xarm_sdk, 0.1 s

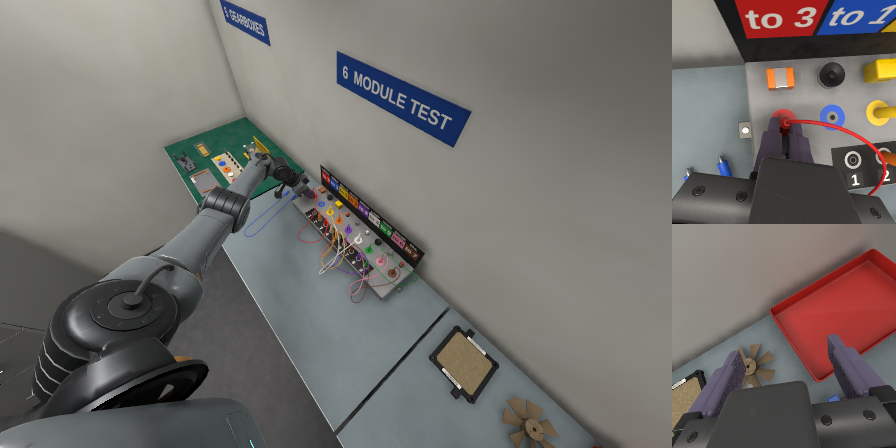R 454 -431 224, 68 -30 -67, -41 -91 0, 94. L 555 658 61, 47 -13 -87, -26 -96 0, 11. Base. Head 50 55. Camera 206 56 802, 37 45 -82, 77 -64 0
right.set_servo_cartesian([453.7, -431.0, 223.7, 179.7, -47.9, -23.8])
right.set_gripper_position(850)
left.set_servo_cartesian([555.3, 657.5, 61.1, -179.9, -29.2, -15.3])
left.set_gripper_position(98)
base.move(0.0, 0.0, 0.0)
head.move(50.5, 54.8)

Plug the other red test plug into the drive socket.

right.set_servo_cartesian([453.5, -430.9, 223.4, 179.7, -47.8, -23.8])
left.set_servo_cartesian([555.3, 657.5, 62.1, -180.0, -29.2, -15.3])
left.set_gripper_position(225)
